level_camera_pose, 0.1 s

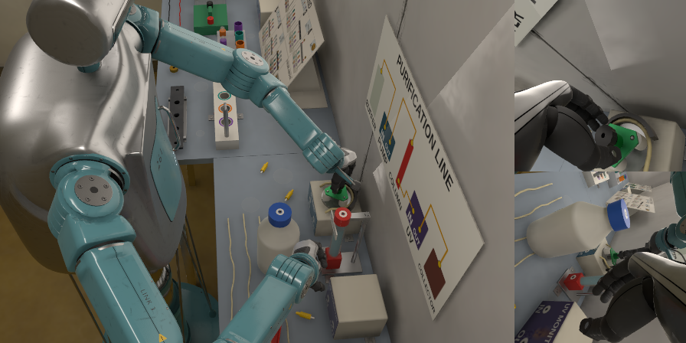R 137 967 520, 47 88 0, 1 0 100, 36, tips 15 21 125, 21 72 126, 4 71 125. L 214 999 797, 0 100 -1, -53 -1 -85, 35, tips 16 -22 124, 21 -72 126, 4 -72 126. Base. Camera 1146, 0 77 64, 100 -1 0
R534742380547588500501500600036t500500500i500500500m500500500 L554750449500600499447499415035t500500500i500500500m500500500 B500500500

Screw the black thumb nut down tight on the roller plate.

R534742380547588500500500600036 L553750449500600500462500408036
